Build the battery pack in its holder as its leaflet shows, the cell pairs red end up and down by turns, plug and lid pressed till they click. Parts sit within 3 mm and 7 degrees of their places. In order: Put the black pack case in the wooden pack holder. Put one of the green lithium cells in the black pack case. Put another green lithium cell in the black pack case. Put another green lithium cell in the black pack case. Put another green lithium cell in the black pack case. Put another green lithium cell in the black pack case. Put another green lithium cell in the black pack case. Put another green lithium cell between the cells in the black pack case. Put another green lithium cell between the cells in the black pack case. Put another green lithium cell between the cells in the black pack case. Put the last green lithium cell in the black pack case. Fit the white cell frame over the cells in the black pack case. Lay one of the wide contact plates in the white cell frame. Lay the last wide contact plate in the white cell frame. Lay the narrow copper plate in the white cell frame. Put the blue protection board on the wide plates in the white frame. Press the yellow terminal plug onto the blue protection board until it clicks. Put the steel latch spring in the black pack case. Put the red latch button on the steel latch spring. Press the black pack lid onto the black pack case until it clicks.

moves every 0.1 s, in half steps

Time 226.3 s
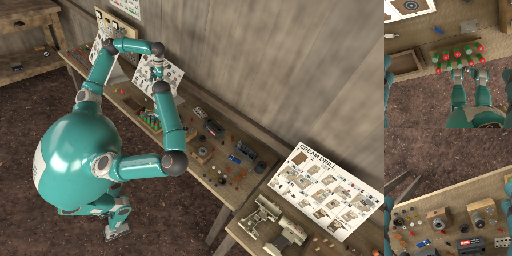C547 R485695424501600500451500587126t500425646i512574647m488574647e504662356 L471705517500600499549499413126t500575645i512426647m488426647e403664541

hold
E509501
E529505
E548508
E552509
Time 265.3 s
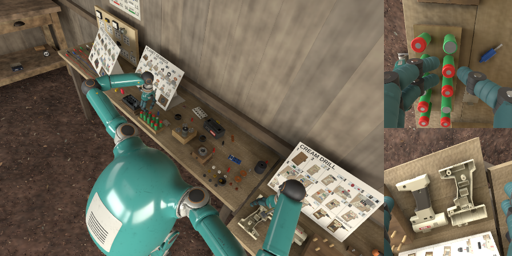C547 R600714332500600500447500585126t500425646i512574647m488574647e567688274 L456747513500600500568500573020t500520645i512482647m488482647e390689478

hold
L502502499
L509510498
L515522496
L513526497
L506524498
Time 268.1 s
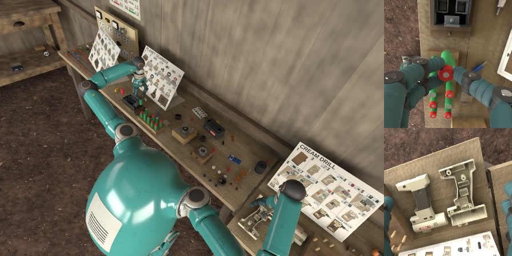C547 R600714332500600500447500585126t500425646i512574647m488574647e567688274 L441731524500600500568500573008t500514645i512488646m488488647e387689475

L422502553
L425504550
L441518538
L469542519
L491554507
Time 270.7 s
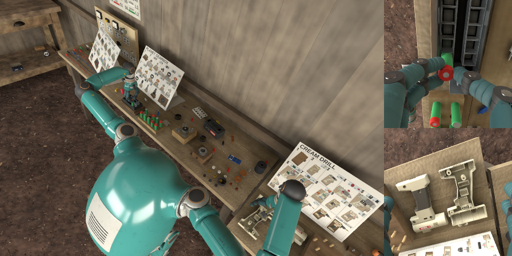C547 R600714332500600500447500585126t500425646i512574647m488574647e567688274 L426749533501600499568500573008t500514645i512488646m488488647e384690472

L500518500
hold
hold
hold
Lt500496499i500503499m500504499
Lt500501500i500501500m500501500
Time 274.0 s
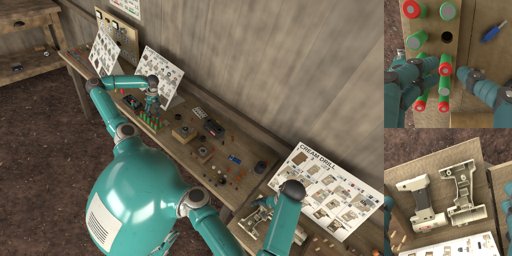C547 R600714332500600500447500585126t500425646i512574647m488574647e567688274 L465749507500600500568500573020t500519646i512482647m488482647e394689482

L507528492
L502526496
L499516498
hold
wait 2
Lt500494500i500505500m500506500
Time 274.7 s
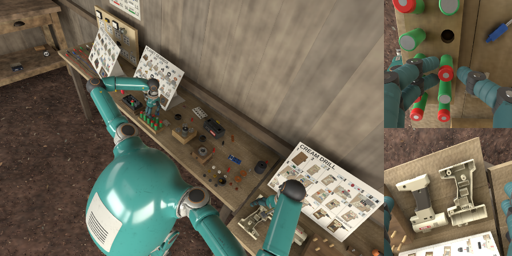C547 R600714332500600500447500585126t500425646i512574647m488574647e567688274 L465753506500600500568500573020t500519646i512482647m488482647e395689482

hold
Lt500494500i500505500m500506500
Li500506500m500502500
Lt500500499i500506500m500501499
Lt500497499i500501500m500504499
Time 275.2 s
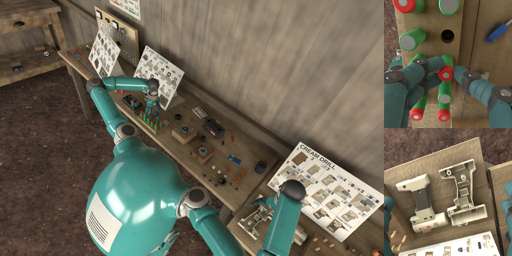C547 R600714332500600500447500585126t500425646i512574647m488574647e567688274 L465753506500600500568500573011t500515646i512488647m488486647e395689482

Lt500493498i500502499m500506498
Lt500491497i500503498m500507498
L501486502
L501464502t500492497i500505498m500507498
L500436500m500508497
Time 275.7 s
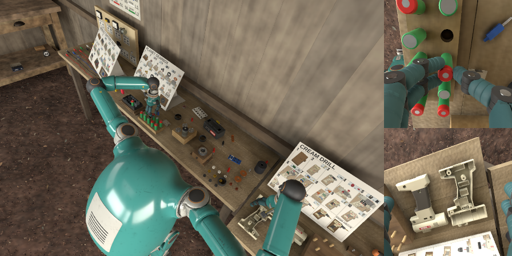C547 R600714332500600500447500585126t500425646i512574647m488574647e567688274 L465749506500600500568500573009t500513646i512488647m488487647e395689482

L498412501i500505498
L484414512
L456438531t500491497i500506498m500509497
L432466550e474506480
L420488560t500491496i500506497
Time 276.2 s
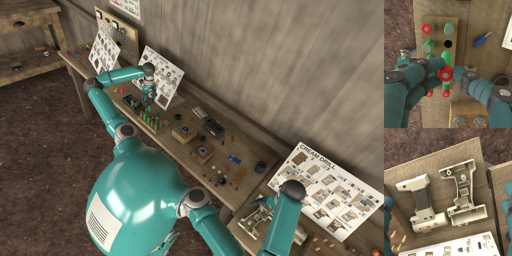C547 R600714332500600500447500585126t500425646i512574647m488574647e567688274 L459732511501600500568500573008t500513646i512489647m488487647e392688479

L418498564t500490496
L415502563
L418502564m500510496
L418500564t500491496i500506498
L418500564
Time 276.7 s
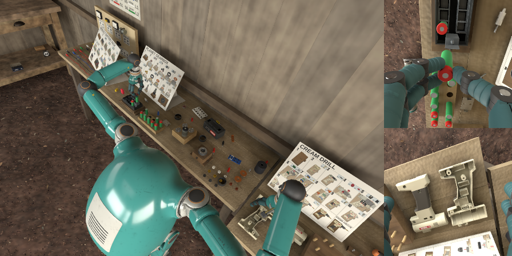C547 R600714332500600500447500585126t500425646i512574647m488574647e567688274 L433731530500600499568500573008t500513646i512489646m488487647e387689474

L416500562e500506503
L434514551
L463538531
L484554512
L495552504
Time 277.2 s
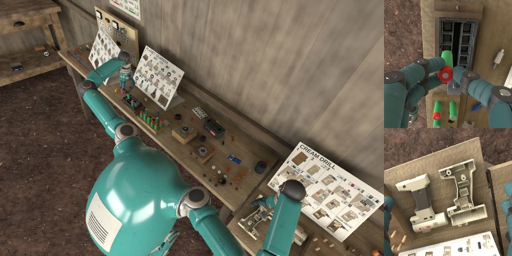C547 R600714332500600500447500585126t500425646i512574647m488574647e567688274 L418738541500600499568501573008t500513646i512489646m488487647e386689474

L500536500
hold
L500502500
hold
L500500500
L500502500499500498500
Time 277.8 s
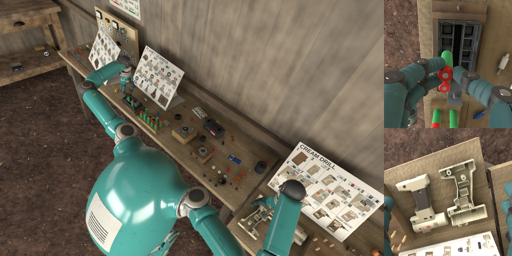C547 R600714332500600500447500585126t500425646i512574647m488574647e567688274 L418743541500600500568500573008t500513646i512489646m488487647e386689474

L500504500496500498500
L500504500493500498500
L500504500493500498500
L500504500
L500504500
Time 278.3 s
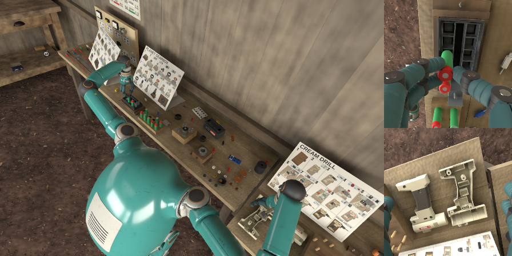C547 R600714332500600500447500585126t500425646i512574647m488574647e567688274 L418744541502600495568502573008t500513646i512489646m488487647e387690475

L499504498
L499504498
L500506500
L501508502
L501506502
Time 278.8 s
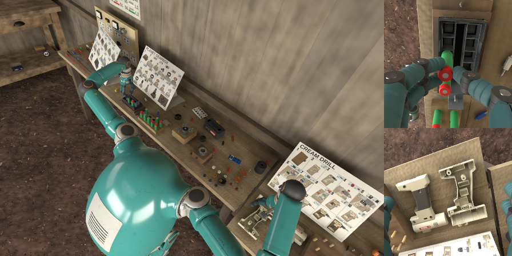C547 R600714332500600500447500585126t500425646i512574647m488574647e567688274 L418746541501600495568502573008t500513646i512489646m488487647e387690475

L500502500
hold
hold
L500504500
L500510500
L500520500
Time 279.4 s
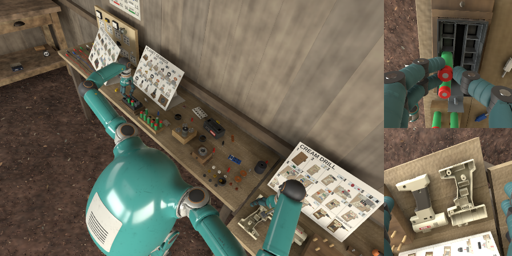C547 R600714332500600500447500585126t500425646i512574647m488574647e567688274 L418747541501600496568502573008t500513646i512489646m488487647e387690475

L500526500
L500518500
hold
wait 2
Lt500495498i500503499m500505498
Lt500501500i500501500m500501500
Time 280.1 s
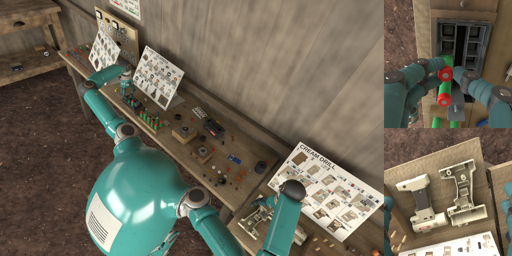C547 R600714332500600500447500585126t500425646i512574647m488574647e567688274 L418751541501600496568502573008t500513646i512489646m488487647e387690475

Lt500501500i500498500m500499500
Lt500502500i500497500m500497500
Lt500503500i500496500m500496500
Lt500505500i500494500m500495500
Li500496500m500497500
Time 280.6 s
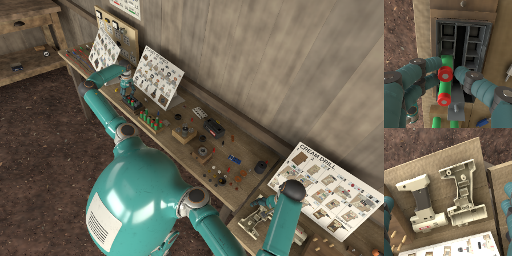C547 R600714332500600500447500585126t500425646i512574647m488574647e567688274 L418750541501600496568502573017t500517646i512484647m488482648e387690475

Lm500499499
hold
hold
L502488499
L503468498
L517458487
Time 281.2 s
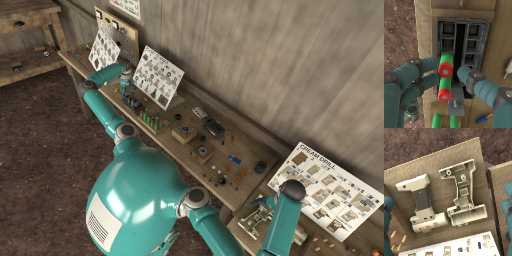C547 R600714332500600500447500585126t500425646i512574647m488574647e567688274 L418747540502600496568502573021t500520646i512482647m488482647e387689475

L542464465
L562476449501500502500e491504492
L573490441e494506495
L578498440
L576500441500500500500
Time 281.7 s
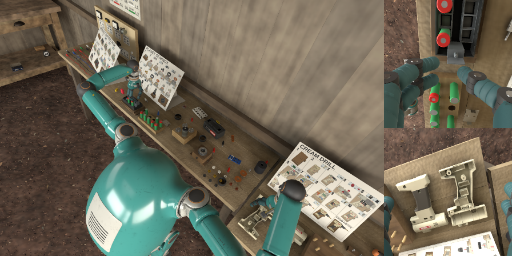C547 R600714332500600500447500585126t500425646i512574647m488574647e567688274 L435742527501600497568502573021t500520646i512482647m488482647e386690474

L575500440
L576500438502500499500
L576500438503500500500
L575500440
L576500441
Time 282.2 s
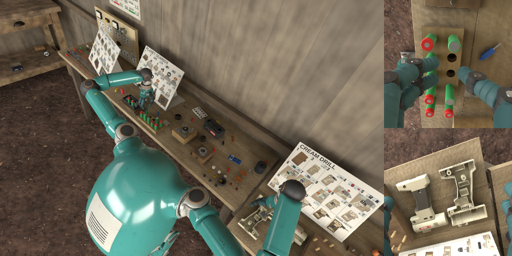C547 R600714332500600500447500585126t500425646i512574647m488574647e567688274 L456742511500600499568501573021t500520646i512482647m488482647e390689478

L576500441500500500500
L574502443
L570504443500502500500
L554512456
L530526477502500499500
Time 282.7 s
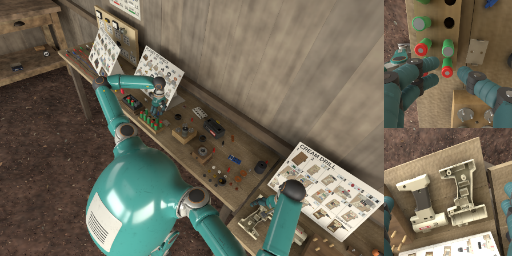C547 R600714332500600500447500585126t500425646i512574647m488574647e567688274 L476743496500600500569500573021t500520646i512482647m488481647e402689487

L509528493
L502514499
hold
hold
L506512495
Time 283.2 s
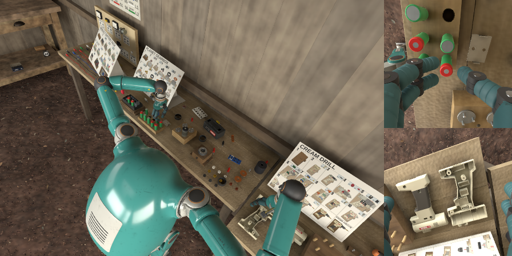C547 R600714332500600500447500585126t500425646i512574647m488574647e567688274 L477747495500600500569500573021t500520646i512482647m488481647e403689488

L512526493
L511530494
L505526496
L500516497
hold
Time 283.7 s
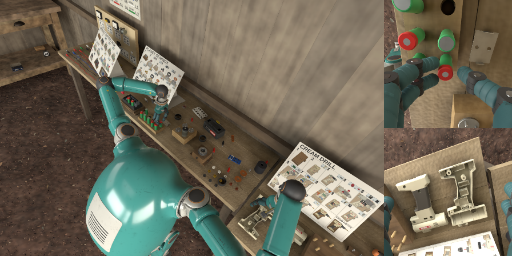C547 R600714332500600500447500585126t500425646i512574647m488574647e567688274 L479753494500600500569500573021t500520646i512482647m488481647e404690489

hold
hold
Lt500494499i500505500m500505500
hold
Lt500494500i500505500m500505500
Lt500495500i500505500m500505500
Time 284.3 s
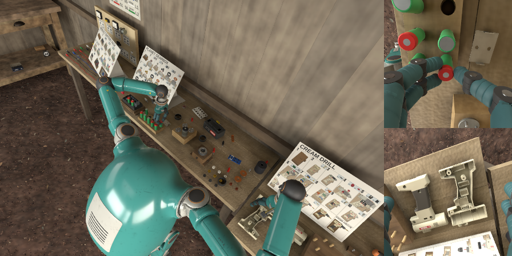C547 R600714332500600500447500585126t500425646i512574647m488574647e567688274 L479753494500600500569500573012t500515646i512486647m488486647e404690489

Lt500501500i500503500m500502500
Lt500497499i500503499m500503499
Lt500493497i500504498m500505498
Lt500490496i500506497m500506497
L501488502
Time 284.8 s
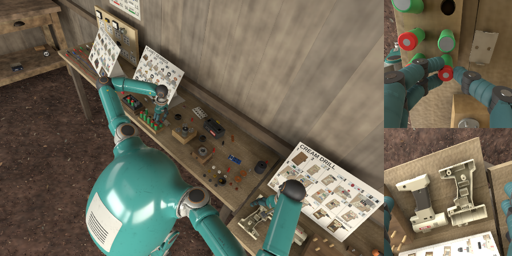C547 R600714332500600500447500585126t500425646i512574647m488574647e567688274 L479753494500600500569500573009t500513645i512488646m488487646e404690489

L501466502t500491497i500506498m500507498
L500440500m500507498
L498416501
L486416511
L464434528
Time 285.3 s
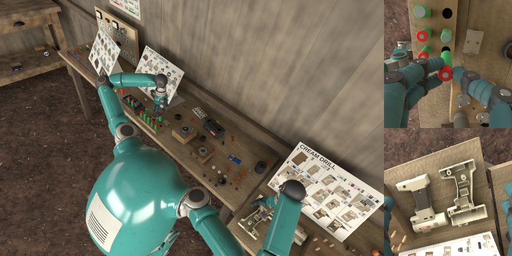C547 R600714332500600500447500585126t500425646i512574647m488574647e567688274 L477735496501600500569499573008t500513645i512488647m488487647e404688488

L441460545
L430484557
L424498562
L422500563
L422500563
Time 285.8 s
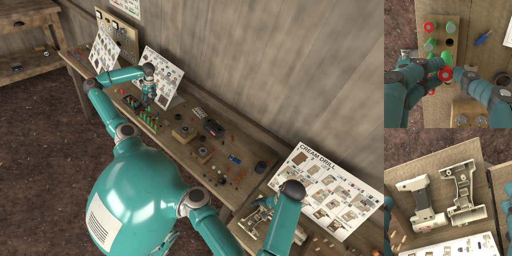C547 R600714332500600500447500585126t500425646i512574647m488574647e567688274 L456731512501600500569500573008t500513646i512488647m488487647e392688479

L422500563e472508476
L422500563e478508482
L423500564
L422502563
L422500563
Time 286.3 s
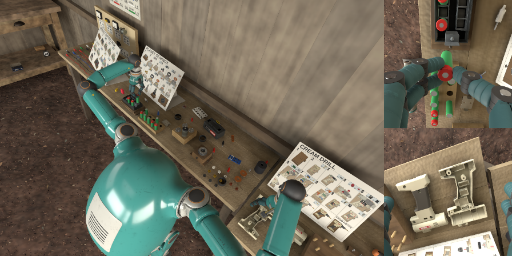C547 R600714332500600500447500585126t500425646i512574647m488574647e567688274 L434731529500600500569500573008t500513645i512488647m488487647e387688474

L422500563500500500500
L423500564
L425500563
L425502560
L441516548
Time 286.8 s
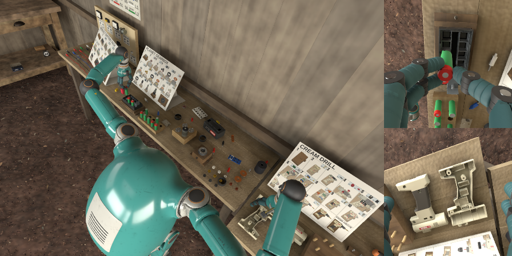C547 R600714332500600500447500585126t500425646i512574647m488574647e567688274 L413731545501600499568500573008t500513645i512488647m488487647e389688476

L468540527
L489552511
L497550502
L502534499
L502514499
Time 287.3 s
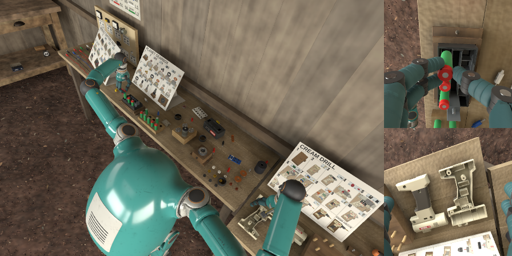C547 R600714332500600500447500585126t500425646i512574647m488574647e567688274 L410743548500600500569500573008t500513645i512488647m488487647e389689477

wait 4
L503500500
hold
hold
hold
L499504498
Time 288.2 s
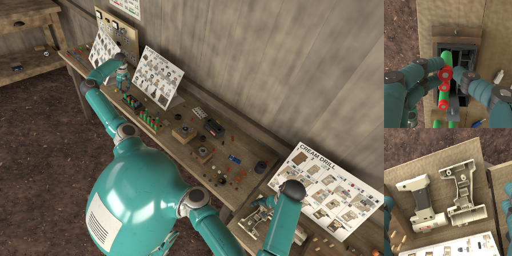C547 R600714332500600500447500585126t500425646i512574647m488574647e567688274 L411743548500600500569500573008t500513645i512488647m488487647e389689477

L499508498497500500500
hold
L500502500
L500504500
L500506500
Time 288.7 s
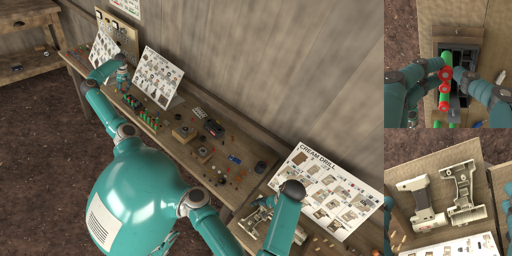C547 R600714332500600500447500585126t500425646i512574647m488574647e567688274 L411744547500600499569501573008t500513645i512488647m488487647e389689477

L500508500
L500508500
hold
hold
hold
L500504500
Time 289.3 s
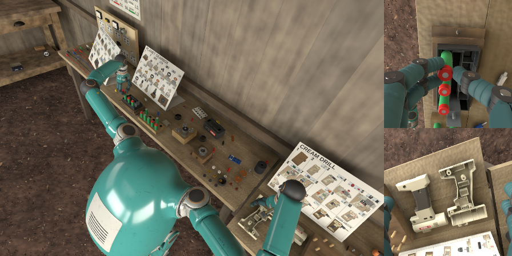C547 R600714332500600500447500585126t500425646i512574647m488574647e567688274 L411746547500600499569501573008t500513645i512488647m488487647e389689477

L500512500
L500520500
L500524500
L502518499
hold
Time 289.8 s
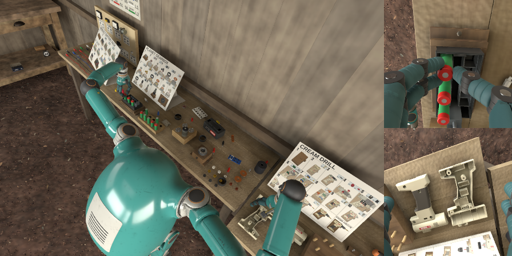C547 R600714332500600500447500585126t500425646i512574647m488574647e567688274 L411750547500600499569501573008t500513645i512488647m488487647e389689477

hold
hold
Lt500496498i500503499m500504498
Lt500501500i500501500m500501500
Lt500502500i500498500m500498500
Lt500502500i500497500m500497500
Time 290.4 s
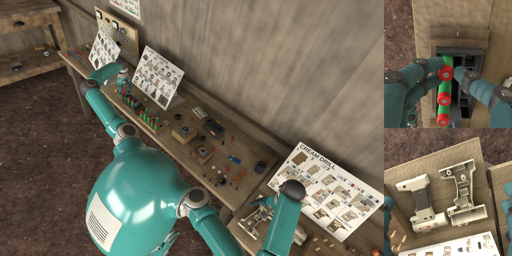C547 R600714332500600500447500585126t500425646i512574647m488574647e567688274 L411750547500600499569501573011t500515646i512487647m488486647e389689477

Lt500503500i500496500m500496500
Lt500504500i500495500m500496500
hold
Li500498500m500499500
hold
hold
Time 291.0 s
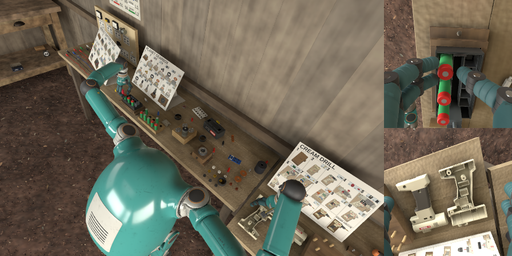C547 R600714332500600500447500585126t500425646i512574647m488574647e567688274 L411750547500600499569501573021t500519646i512482647m488481647e389689477

L500486500
L502462496e496504498
L520454480
L548466451
L566482431
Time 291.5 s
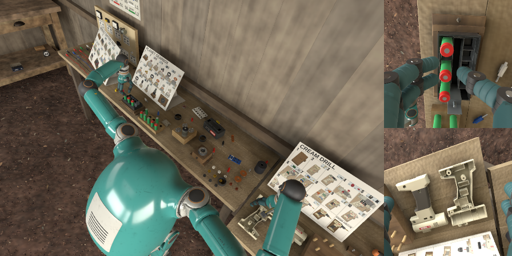C547 R600714332500600500447500585126t500425646i512574647m488574647e567688274 L416743542500600499569501573021t500519646i512482647m488481647e387689474

L574494425
L575500424500500500500
L576500421e490504490
L576500421
L575500424
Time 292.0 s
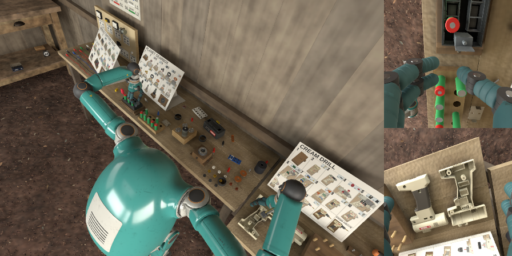C547 R600714332500600500447500585126t500425646i512574647m488574647e567688274 L437742521500600500569500573021t500519646i512482647m488481647e383688470

L575500424
L577500423
L575500424500500500500
L575500424
L574502425
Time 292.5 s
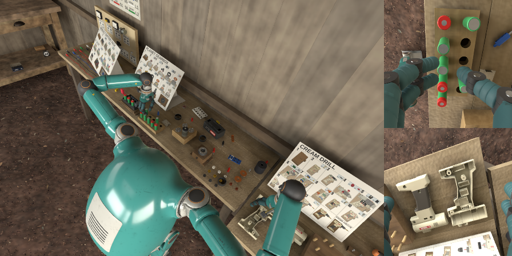C547 R600714332500600500447500585126t500425646i512574647m488574647e567688274 L458742501500600500569500573021t500519646i512482647m488481647e388687476

L572504427
L556512442
L533528467
L513530487
L503514498500500500500
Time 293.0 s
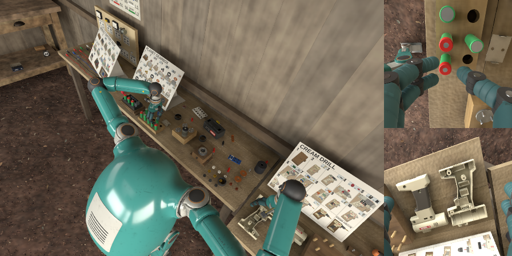C547 R600714332500600500447500585126t500425646i512574647m488574647e567688274 L471746488500600500569500573021t500519646i512482647m488481647e396688483

L500502500
hold
hold
L506514495
L510526490
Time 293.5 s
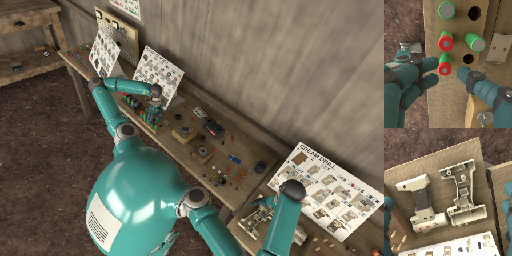C547 R600714332500600500447500585126t500425646i512574647m488574647e567688274 L472749487500600500569500573021t500519646i512482647m488481647e397688484

L507528492
L503524498
L502514499
hold
L500500500
hold
Lt500495500i500505500m500505500
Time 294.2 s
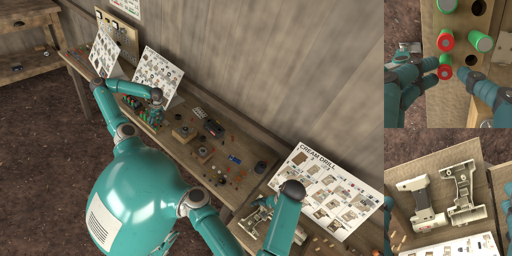C547 R600714332500600500447500585126t500425646i512574647m488574647e567688274 L472753486500600500569500573020t500519646i512482647m488482647e398689485

Lt500494500i500506500m500506500
Lt500494500i500506500m500506500
Lt500494500i500506500m500506500
Lt500498499i500502499m500502499
Lt500495498i500504498m500504498
Lt500492496i500506497m500506497
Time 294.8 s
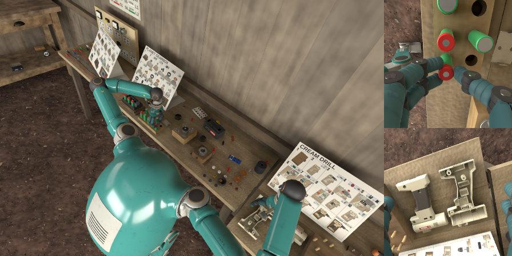C547 R600714332500600500447500585126t500425646i512574647m488574647e567688274 L472753486500600500569500573010t500514646i512487647m488487647e398689485

Lt500490496i500507497m500507497
L500496500
L500476500i500507497m500507497
L500452500
L500426500
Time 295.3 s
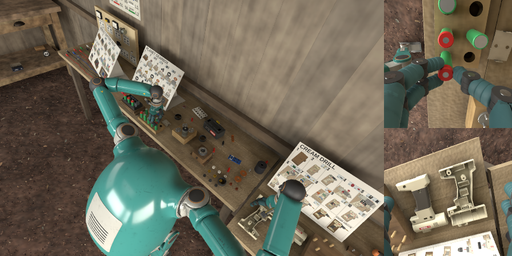C547 R600714332500600500447500585126t500425646i512574647m488574647e567688274 L472748486500600500569500573008t500513646i512488646m488488646e398689484

L496412505
L481424527
L462446552
L448472570
L443492580e469506476
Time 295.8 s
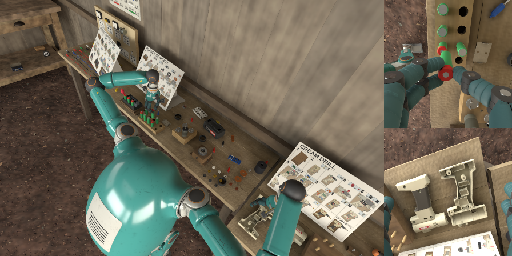C547 R600714332500600500447500585126t500425646i512574647m488574647e567688274 L465730496500600500569500573008t500513646i512488646m488488646e393687480

L441500584e475510481
L441500584
L438502583
L438502583
L441500584
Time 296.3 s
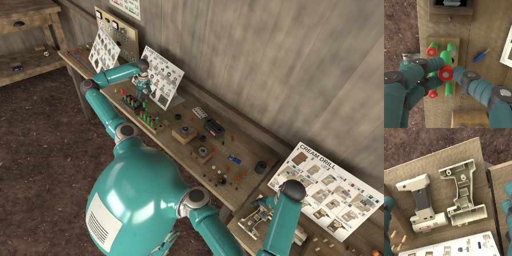C547 R600714332500600500447500585126t500425646i512574647m488574647e567688274 L448731519500600500569500573008t500513646i512488646m488488646e389688477

L442500582
L441500581
L446506574502500499500
L465528553
L484550525
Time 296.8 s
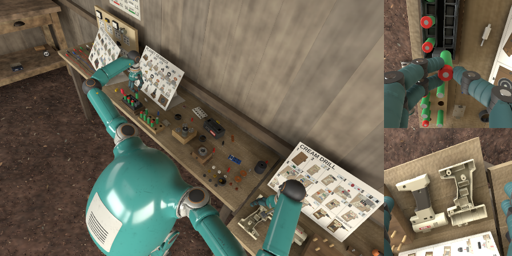C547 R600714332500600500447500585126t500425646i512574647m488574647e567688274 L433733539501600499569500573008t500513646i512488646m488488646e391688479

L496554508
L498544501
L500524500
L502508499500500500500
hold
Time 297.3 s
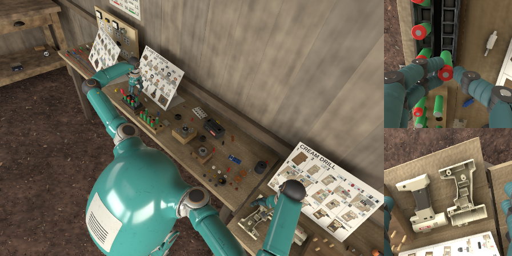C547 R600714332500600500447500585126t500425646i512574647m488574647e567688274 L432742540500600500569500573008t500513646i512488646m488488646e391689478

hold
L501502502
L503506500502500499500
L502508499
L502506499502500499500
